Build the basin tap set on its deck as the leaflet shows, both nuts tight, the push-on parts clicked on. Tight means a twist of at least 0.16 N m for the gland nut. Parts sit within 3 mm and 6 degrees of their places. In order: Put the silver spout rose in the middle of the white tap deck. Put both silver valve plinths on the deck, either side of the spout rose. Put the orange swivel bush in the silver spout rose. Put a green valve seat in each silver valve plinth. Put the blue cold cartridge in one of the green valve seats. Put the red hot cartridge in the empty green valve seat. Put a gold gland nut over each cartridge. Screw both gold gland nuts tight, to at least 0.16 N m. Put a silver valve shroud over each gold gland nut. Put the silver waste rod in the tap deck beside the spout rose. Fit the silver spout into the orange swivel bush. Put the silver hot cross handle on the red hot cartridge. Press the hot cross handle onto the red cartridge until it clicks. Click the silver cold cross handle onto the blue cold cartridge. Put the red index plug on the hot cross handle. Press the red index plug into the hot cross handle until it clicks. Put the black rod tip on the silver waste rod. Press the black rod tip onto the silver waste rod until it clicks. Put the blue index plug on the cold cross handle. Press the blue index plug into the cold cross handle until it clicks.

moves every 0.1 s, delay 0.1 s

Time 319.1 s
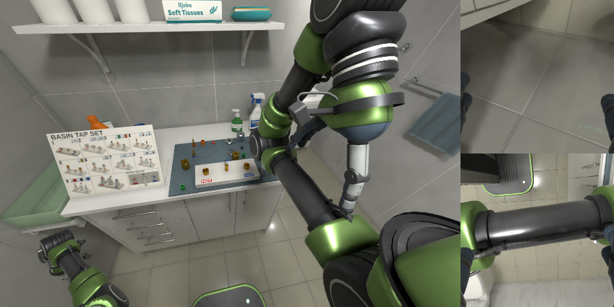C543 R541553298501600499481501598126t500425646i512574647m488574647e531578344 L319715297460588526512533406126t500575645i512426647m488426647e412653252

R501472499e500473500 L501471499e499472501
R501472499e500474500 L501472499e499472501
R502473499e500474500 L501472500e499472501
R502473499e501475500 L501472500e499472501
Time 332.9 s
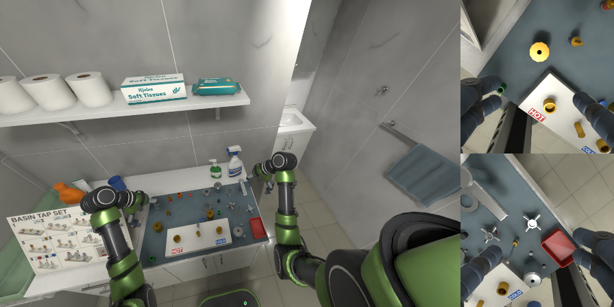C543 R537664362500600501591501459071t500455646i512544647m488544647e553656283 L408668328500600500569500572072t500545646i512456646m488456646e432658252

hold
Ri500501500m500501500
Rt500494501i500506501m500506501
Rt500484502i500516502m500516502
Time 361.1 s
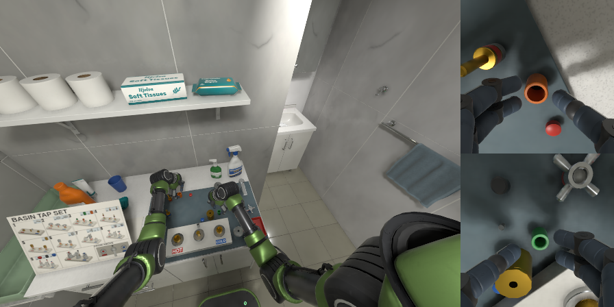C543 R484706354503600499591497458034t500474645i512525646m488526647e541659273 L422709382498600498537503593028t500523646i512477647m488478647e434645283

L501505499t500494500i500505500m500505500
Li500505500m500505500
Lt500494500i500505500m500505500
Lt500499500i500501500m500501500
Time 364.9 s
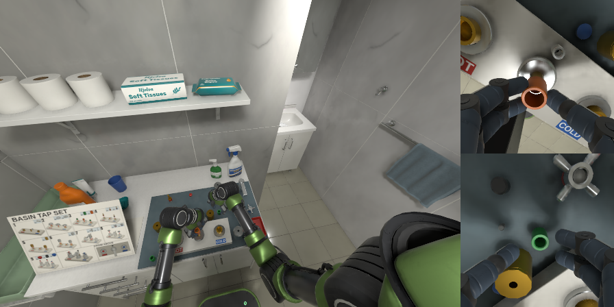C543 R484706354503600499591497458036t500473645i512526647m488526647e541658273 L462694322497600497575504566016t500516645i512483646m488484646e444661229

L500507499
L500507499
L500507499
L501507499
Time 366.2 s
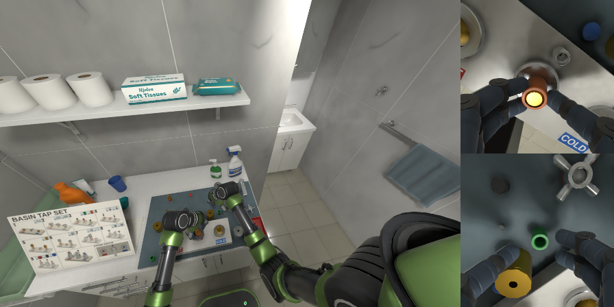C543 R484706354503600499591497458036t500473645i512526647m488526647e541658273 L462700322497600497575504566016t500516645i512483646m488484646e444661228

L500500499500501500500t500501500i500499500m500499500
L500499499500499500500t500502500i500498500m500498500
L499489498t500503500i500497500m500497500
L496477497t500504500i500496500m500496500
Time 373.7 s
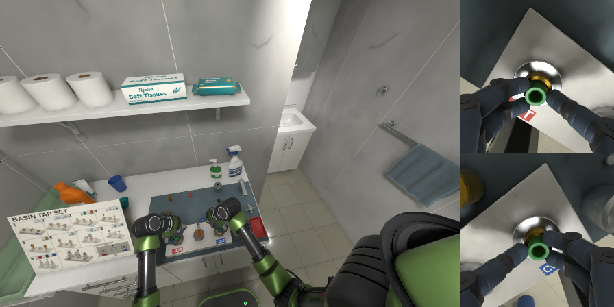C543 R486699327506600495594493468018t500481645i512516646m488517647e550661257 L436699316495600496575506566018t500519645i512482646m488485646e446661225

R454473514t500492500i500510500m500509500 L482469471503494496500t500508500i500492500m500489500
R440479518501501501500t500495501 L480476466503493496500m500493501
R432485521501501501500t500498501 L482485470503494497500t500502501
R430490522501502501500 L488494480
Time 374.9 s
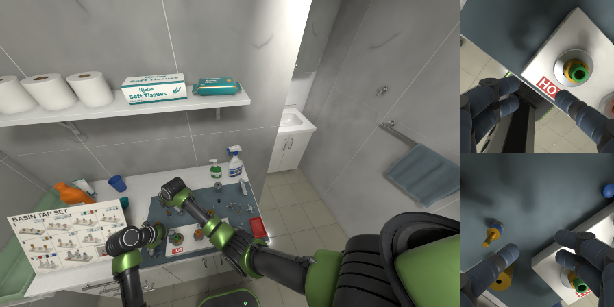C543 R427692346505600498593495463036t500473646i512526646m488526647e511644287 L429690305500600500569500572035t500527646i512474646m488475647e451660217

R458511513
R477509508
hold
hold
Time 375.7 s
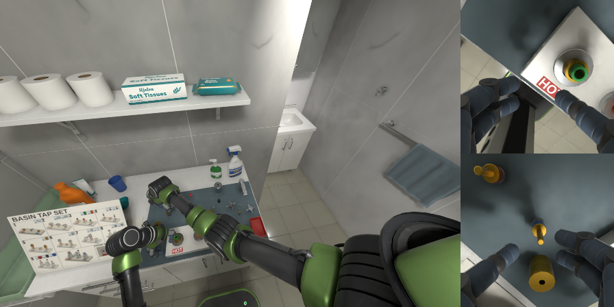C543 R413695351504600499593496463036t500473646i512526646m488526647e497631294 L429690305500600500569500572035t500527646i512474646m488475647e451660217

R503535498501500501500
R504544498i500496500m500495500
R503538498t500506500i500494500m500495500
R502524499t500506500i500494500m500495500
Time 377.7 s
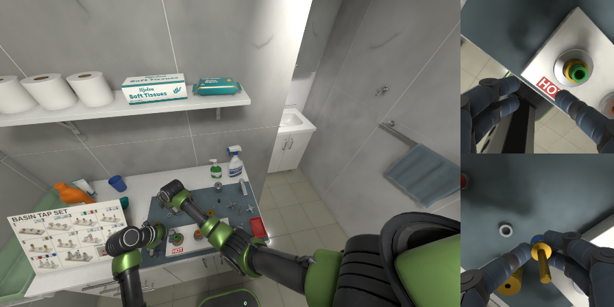C543 R429694346502600500593498463011t500487645i512514647m488515647e509643287 L429690305500600500569500572035t500527646i512474646m488475647e452660217

R571488476499498499500 L501498501
R571491476t500512495 L498495509
R571494476499498499500 L495491519
R571496476 L490490535500501500500
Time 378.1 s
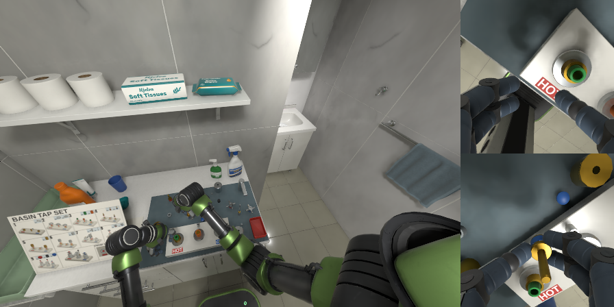C543 R451689338502600499594498465011t500487645i512514647m488515647e526654278 L428690306500600500569500572035t500527646i512474646m488475647e451660218

R571499477 L487492548499502500500
R571501477500499499500 L485495558
R568504477500498499500 L483497562499502501500
R557508480 L483500563500502501500
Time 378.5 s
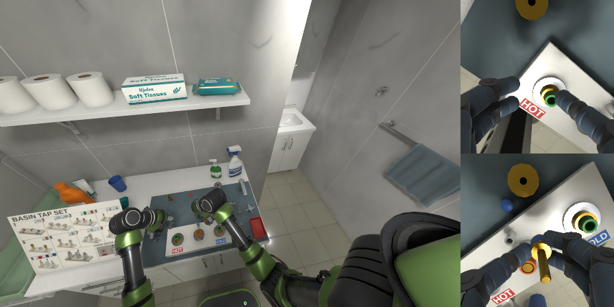C543 R476689330502600500594498466011t500487645i512514647m488515647e544660263 L423687324500600499571501571035t500527646i512474646m488475647e442661237

R543510484 L483501563500503501500
R526509490 L483503562
L482504563500502501500
L482505562500502501500
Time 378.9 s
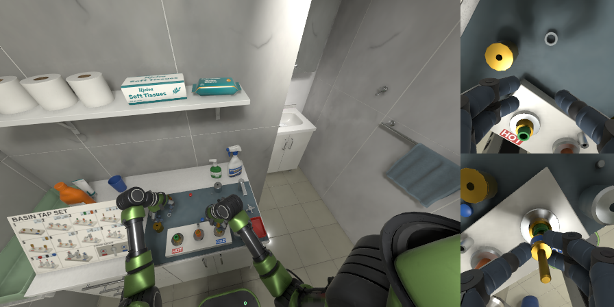C543 R486692326503600500595497467011t500487645i512514647m488515647e550661256 L418688342499600498573502569035t500527646i512474646m488475647e436659252

L483506563500502501500
L483507562
L484509559501502501500
R501499499 L487511549501502501500
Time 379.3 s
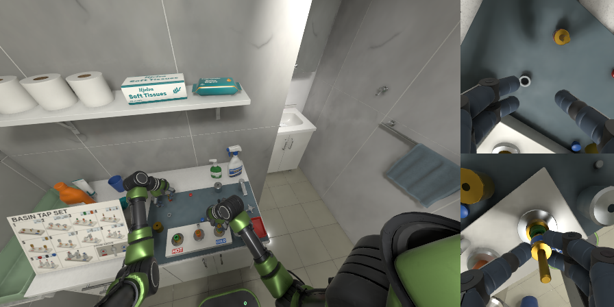C543 R487692326503600499595497467011t500487645i512514647m488515647e551661255 L413691362498600497574503567035t500527646i512474646m488475647e431652269

L490512536
L494509520
hold
L500501502
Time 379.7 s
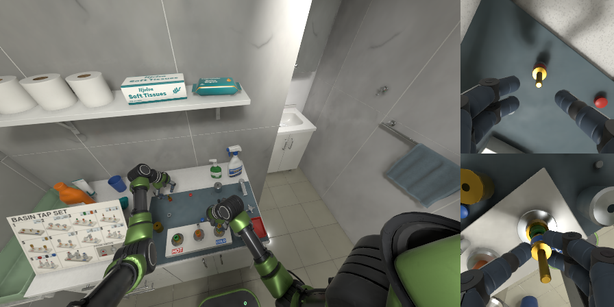C543 R487692326503600499595497467011t500487645i512514647m488515647e551661255 L409695373498600497575503566035t500527646i512474646m488475647e426645282

hold
hold
hold
hold
hold
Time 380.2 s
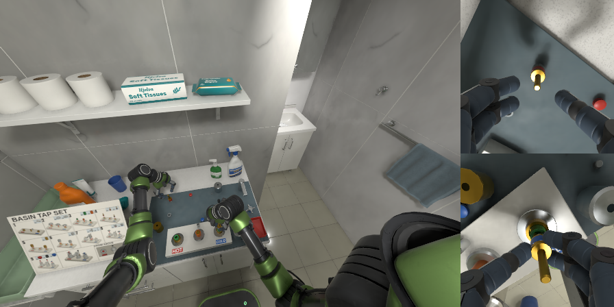C543 R487692326503600499595497467011t500487645i512514647m488515647e551661255 L409695374498600498575503566035t500527646i512474646m488475647e426645282

R500500500498500499500
R499502501496500498500
R499504501
R500506500
R501507499499500499500
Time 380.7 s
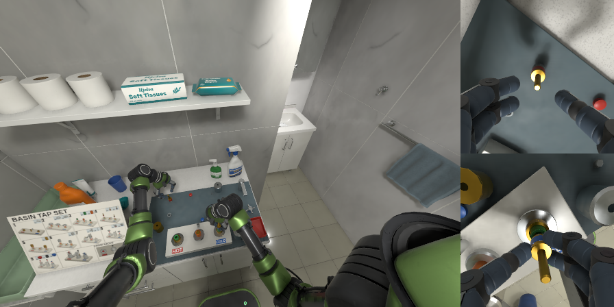C543 R486693326505600496594494468011t500487645i512514647m488515647e550661257 L409695374498600498575503566035t500527646i512474646m488475647e427645282

R501507499
R501507499
R501508499
R501499499
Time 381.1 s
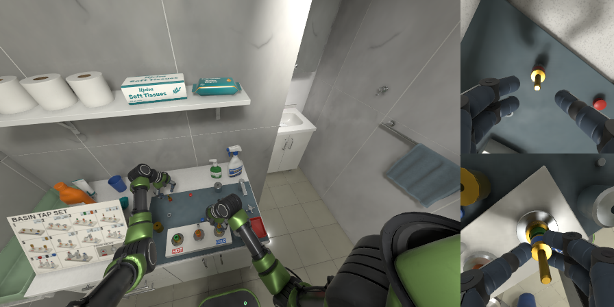C543 R486695327505600496594494468010t500487645i512514646m488515646e550661257 L409695374498600498575503566035t500527646i512474646m488475647e426645282

hold
hold
hold
hold
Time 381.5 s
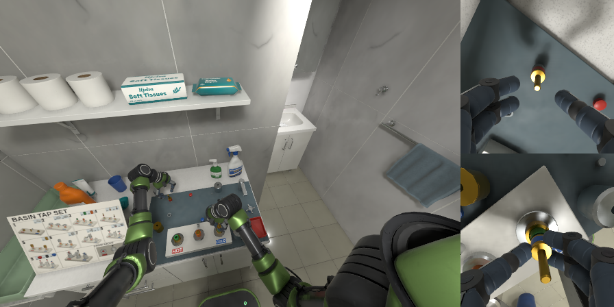C543 R487695326506600495594493468010t500487645i512514646m488515647e550661257 L409695374498600498575503566035t500527646i512474646m488475647e427645282

hold
hold
hold
Rt500515494i500486495m500485494
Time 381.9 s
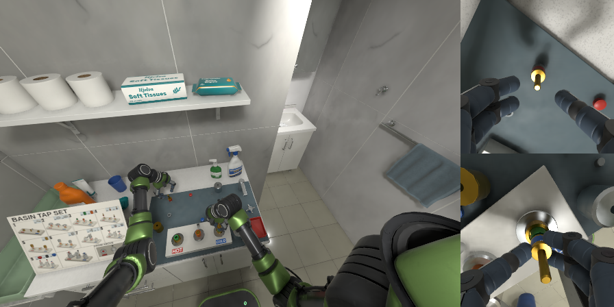C543 R486694326505600496594493468010t500487645i512514646m488515647e550661257 L409695374498600498575503566035t500527646i512474646m488475647e427645282

R501500499t500527485i500477489m500476488
Rt500537474i500468482m500467481
R501501499
R501506499i500468482
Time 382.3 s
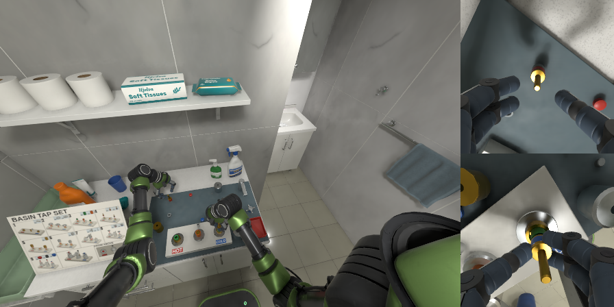C543 R487695326505600495594493468008t500489644i512514646m488515646e550661257 L409695374498600498575503566035t500527646i512474646m488475647e427645282

R500511499t500535476m500467481
R500515499
R501519499
R502517499
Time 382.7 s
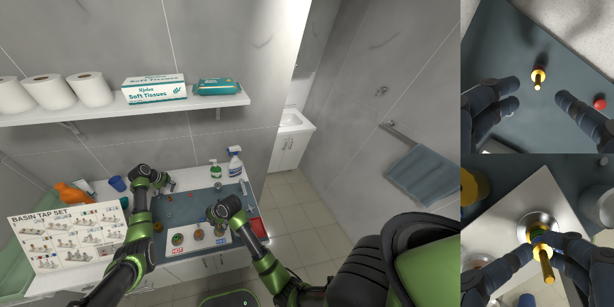C543 R486697327505600496594494468008t500489644i512514646m488515646e550661257 L409695374498600498575503566035t500527646i512474646m488475647e426645282

Rt500535475m500468483
hold
hold
R502506498500500500500t500528483i500475489m500475489 L500519502t500495500i500503501m500505500
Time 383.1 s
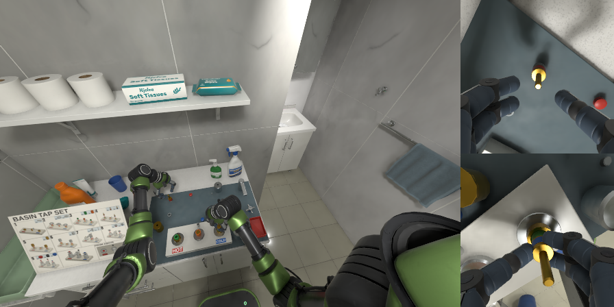C543 R486698328505600496594494468008t500490643i512514646m488515646e550661258 L409695374498600498575503566035t500527646i512474646m488475647e426645283

R501500498501500500500t500510496i500491497m500491497 L501537502t500494500i500504501
R501499498t500499500i500501500m500500501 L501546502t500494500m500505500
R501498498t500498500i500502500m500502500 L501539500t500494500i500506500m500506500
R501489498t500497500i500502500m500503500 L501524499t500494500i500506500m500505500
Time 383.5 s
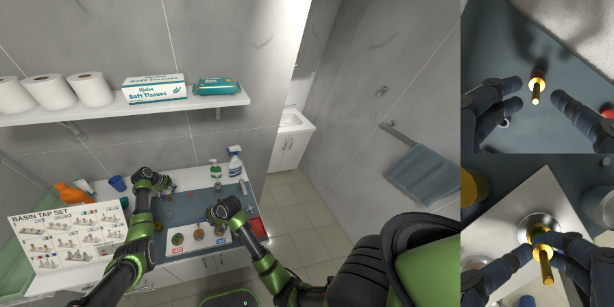C543 R486697327506600497594493467012t500488644i512516646m488517647e550661256 L409705375498600498575503566025t500521646i512478647m488479647e426644283

R501476497t500497500i500503500m500503500 Lt500494500i500506500m500505500
R501458497t500485501i500512500m500512500 L501503498t500494500i500506500m500506500
R499448500t500475501i500521500m500520500 Lt500497500i500506500m500506500
R492458514500496501500t500479501i500518500m500516500 Lt500500499i500506499m500501499
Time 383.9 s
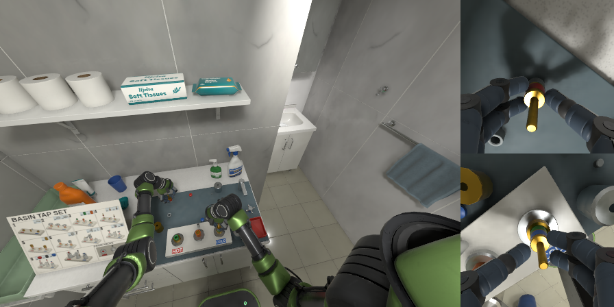C543 R486689326505600497594494467027t500479644i512522647m488524647e549661258 L409709374498600498575503566014t500515646i512484647m488484647e426644282

R483477528501493501500t500488501i500511500 Lt500497499i500502499m500503499
R476502540501490501500 Lt500491497i500504498m500506498
R474521545501489501500 L500499500t500486495i500506497m500509497
R474535543501488502500 L500492499t500488496
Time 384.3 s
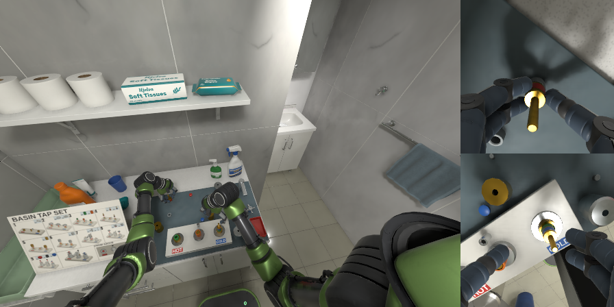C543 R481682335505600498597495474057t500462646i512537647m488537647e541659269 L409710374498600498575503566012t500514646i512486647m488485647e426644283

R477543539502489502500 L501483498t500490496
R484542528502491502500 L503471493i500508497
R490537517502494501500 L507463485
R496524508501496501500 L514460470t500490496m500510496
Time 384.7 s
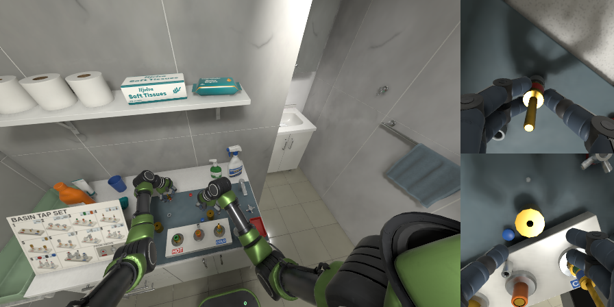C544 R474694346504600499599496485058t500462646i512537647m488537647e538657275 L410706374498600498575503566011t500513646i512486647m488485647e427645281

R499513502501498501500 L521461457t500489495i500509497m500511496
L527468445499501500500t500487494i500510496m500512495
L529475439
L531482436i500511496
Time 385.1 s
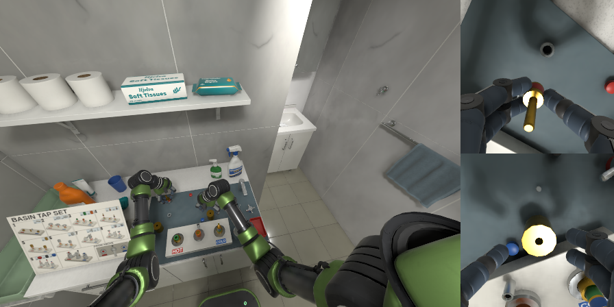C543 R473700348503600500599497488058t500462646i512537647m488537647e537657276 L416693361497600498575503566010t500513645i512486647m488485647e432653267

L531487434499500500500
L532492434
L532495433
L532499433
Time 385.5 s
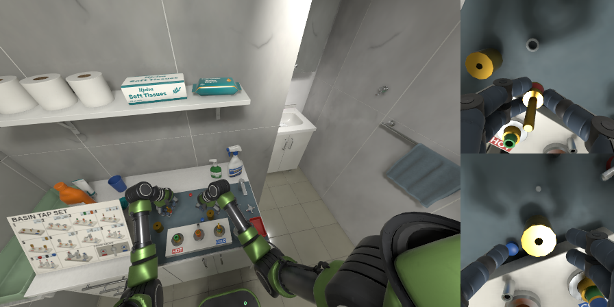C543 R473700348503600500599497488058t500462646i512537647m488537647e537657276 L424689343497600498575503566010t500513645i512486647m488485647e437658254

L531502435
L526507446
L519510459
L511509476
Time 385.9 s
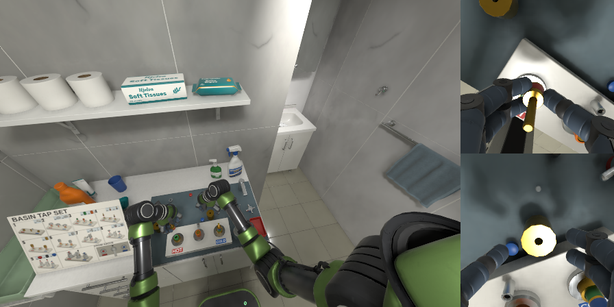C543 R473700349503600500599498488058t500462646i512537647m488537647e537657276 L434690321497600498575503566010t500513645i512486647m488485647e445661230

hold
hold
hold
hold
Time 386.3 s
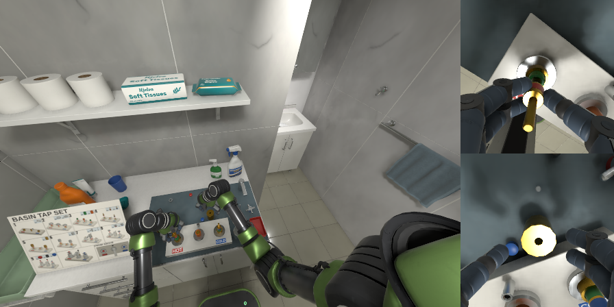C543 R473700349503600500599497488058t500462646i512537647m488537647e537657276 L436692317497600498575504566010t500513645i512486647m488485647e446661227

hold
hold
hold
L501502499500500502500
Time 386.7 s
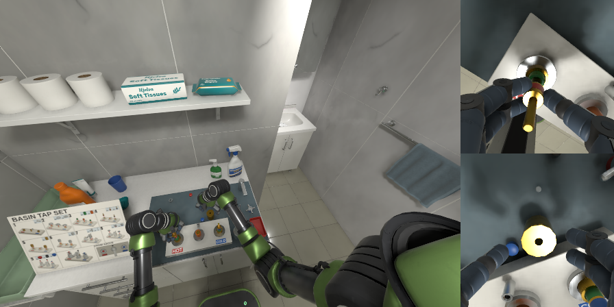C543 R473700349503600500599498488058t500462646i512537647m488537647e537657276 L436692317497600497575504566010t500513645i512486647m488485647e446661227

L501504500500500503500
L502506500
L502506500
L501507499500500501500
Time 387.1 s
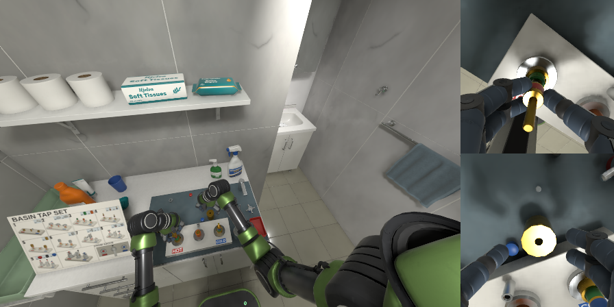C543 R473700349503600500599497488058t500462646i512537647m488537647e537657276 L436693317495600497575505566010t500513645i512486647m488485647e446661227

L501507499
L500507499
L501499499
hold
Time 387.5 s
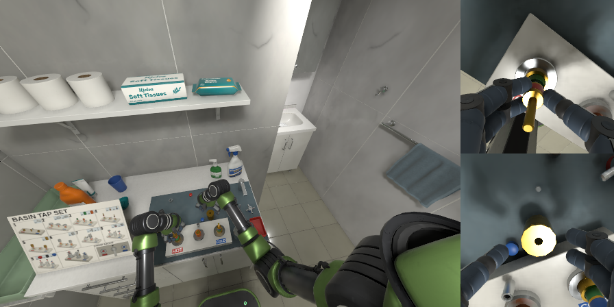C543 R473700349503600500599498488058t500462646i512537647m488537647e537657276 L436695318494600497575506566010t500513645i512486647m488485647e446661226

hold
hold
hold
Lt500488496m500513496
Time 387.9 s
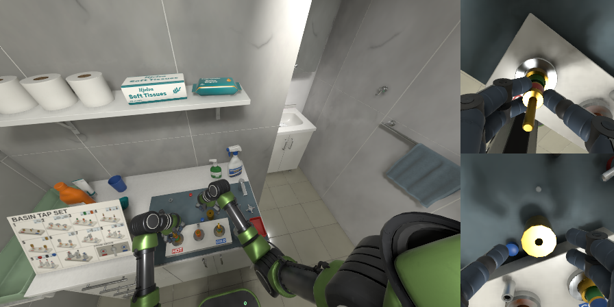C543 R473700349503600500599497488058t500462646i512537647m488537647e537657276 L436694317494600497575506566010t500513645i512486647m488485647e446661226

hold
L500500499t500477489i500520491m500521491
Lt500465477i500529484m500531483
Lt500462473i500532482m500534481
